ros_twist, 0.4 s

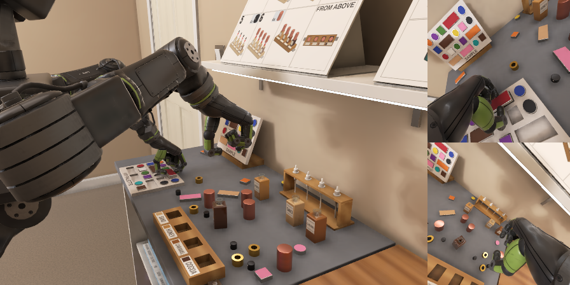R 411 -309 212, 0 1 -100, 100 2 0, 18, tips 17 24 106, 17 70 108, 6 43 74, -10 40 66, -21 39 60. L 399 112 10, -10 -5 -99, -100 1 10, 12, tips 17 -28 107, 18 -65 108, 6 -45 63, -10 -43 55, -22 -42 51. Base. Camera 126 -876 448, 38 87 -31, 91 -42 -4

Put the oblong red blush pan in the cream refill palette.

right_twist: {linear: {x: 0.000, y: 0.000, z: 0.000}, angular: {x: 0.00, y: 0.00, z: 0.00}}
right_gripper: {position: 0.018}
right_thumb: {thumb_x: 0.000, thumb_y: 0.000, thumb_z: 0.000}
right_index: {index_x: 0.000, index_y: 0.000, index_z: 0.000}
right_middle: {middle_x: 0.000, middle_y: 0.000, middle_z: 0.000}
right_ring: {ring_x: 0.000, ring_y: 0.000, ring_z: 0.000}
right_little: {little_x: 0.000, little_y: 0.000, little_z: 0.000}
left_twist: {linear: {x: -0.001, y: -0.001, z: -0.004}, angular: {x: 0.16, y: -0.18, z: 0.00}}
left_gripper: {position: 0.000}
left_thumb: {thumb_x: 0.000, thumb_y: 0.000, thumb_z: 0.000}
left_index: {index_x: 0.000, index_y: 0.000, index_z: 0.000}
left_middle: {middle_x: 0.000, middle_y: 0.000, middle_z: 0.000}
left_ring: {ring_x: 0.000, ring_y: 0.000, ring_z: 0.000}
left_little: {little_x: 0.000, little_y: 0.000, little_z: 0.000}
cmd_vel: {linear: {x: 0.000, y: 0.000}, angular: {z: 0.000}}
